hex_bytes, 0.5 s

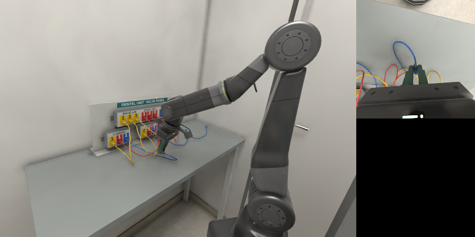R -46 361 635, -27 95 15, -50 0 -87, 11. Base. Camera 1298, 2 31 95, 100 -8 0

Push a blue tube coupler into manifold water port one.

50D3D161285B7F691FFF5800800800
